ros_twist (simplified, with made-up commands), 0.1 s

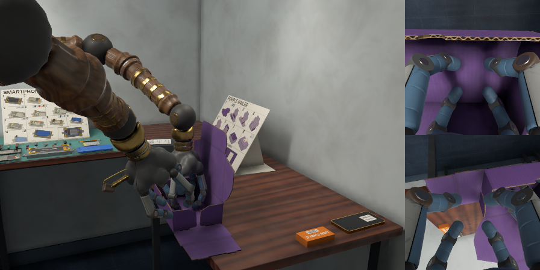R 599 -302 126, 52 14 -84, 66 56 50, 56, tips 0 -38 179, 38 0 179, 0 38 179, -37 0 179. L 714 -109 22, 0 0 -100, -63 77 0, 59, tips 0 39 179, 39 0 179, 0 -39 179, -39 0 179. Base. Camera 259 -1126 538, 44 86 -25, 89 -45 1

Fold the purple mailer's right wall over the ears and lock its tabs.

right_twist: {linear: {x: -0.043, y: -0.165, z: -0.099}, angular: {x: -0.41, y: -0.45, z: -0.10}}
right_gripper: {position: 0.056}
right_thumb: {thumb_x: 0.000, thumb_y: 0.000, thumb_z: 0.000}
right_index: {index_x: 0.000, index_y: 0.000, index_z: 0.000}
right_middle: {middle_x: 0.000, middle_y: 0.000, middle_z: 0.000}
right_ring: {ring_x: 0.000, ring_y: 0.000, ring_z: 0.000}
left_twist: {linear: {x: 0.000, y: 0.000, z: 0.000}, angular: {x: 0.00, y: 0.00, z: 0.00}}
left_gripper: {position: 0.065}
left_thumb: {thumb_x: 0.000, thumb_y: -0.010, thumb_z: -0.010}
left_index: {index_x: 0.000, index_y: 0.000, index_z: 0.000}
left_middle: {middle_x: 0.000, middle_y: 0.000, middle_z: 0.000}
left_ring: {ring_x: 0.000, ring_y: 0.000, ring_z: 0.000}
cmd_vel: {linear: {x: 0.000, y: 0.000}, angular: {z: 0.00}}
